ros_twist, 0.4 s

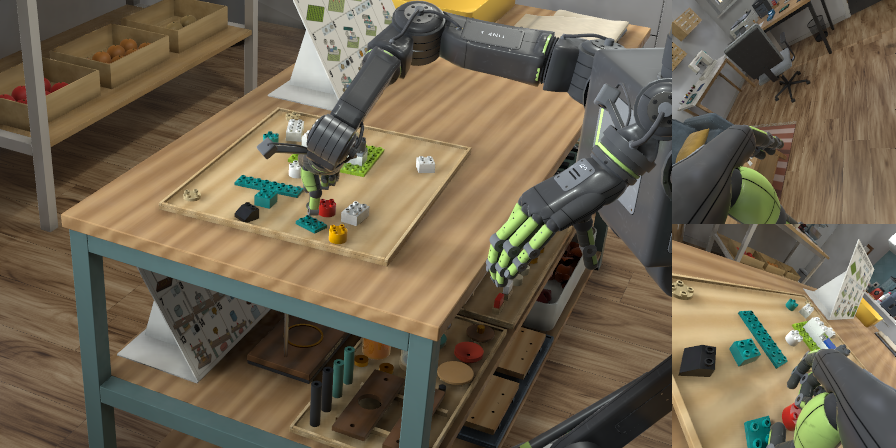R 515 -293 37, -1 -12 -99, -5 -99 12, 26, tips 17 18 106, 16 75 107, 6 44 74, -10 41 66, -21 39 60. L 358 356 293, 0 0 -100, -100 0 0, 96, tips 15 12 123, 21 -106 124, 4 -106 125, -13 -107 122, -28 -104 102. Base. Camera 817 1325 912, -19 -85 -49, -98 19 4

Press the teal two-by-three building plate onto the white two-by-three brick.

right_twist: {linear: {x: 0.006, y: 0.001, z: -0.041}, angular: {x: 0.00, y: 0.00, z: 0.00}}
right_gripper: {position: 0.025}
right_thumb: {thumb_x: 0.000, thumb_y: 0.000, thumb_z: 0.000}
right_index: {index_x: 0.000, index_y: 0.000, index_z: 0.000}
right_middle: {middle_x: 0.000, middle_y: 0.000, middle_z: 0.000}
right_ring: {ring_x: 0.000, ring_y: 0.000, ring_z: 0.000}
right_little: {little_x: 0.000, little_y: 0.000, little_z: 0.000}
left_twist: {linear: {x: 0.000, y: 0.000, z: 0.000}, angular: {x: 0.00, y: 0.00, z: 0.00}}
left_gripper: {position: 0.096}
left_thumb: {thumb_x: 0.000, thumb_y: 0.000, thumb_z: 0.000}
left_index: {index_x: 0.000, index_y: 0.000, index_z: 0.000}
left_middle: {middle_x: 0.000, middle_y: 0.000, middle_z: 0.000}
left_ring: {ring_x: 0.000, ring_y: 0.000, ring_z: 0.000}
left_little: {little_x: 0.000, little_y: 0.000, little_z: 0.000}
cmd_vel: {linear: {x: 0.000, y: 0.000}, angular: {z: 0.000}}
